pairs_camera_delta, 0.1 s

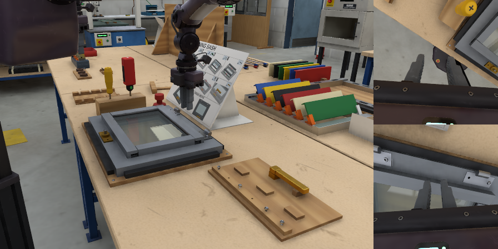R 0 -65 1081, 1 93 38, 69 27 -67, 17. L -402 -272 1172, 0 93 37, 81 22 -54, 40. Base. Camera 452, 0 -93 -37

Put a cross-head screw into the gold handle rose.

R: position x=+23 y=+17 z=-58 rotation rx=-0.5 ry=-1.4 rz=-0.5 | L: position x=+0 y=+0 z=+0 rotation rx=+0.1 ry=+0.0 rz=+0.0 | base forward=+0 left=+0 turn_left=+0.0
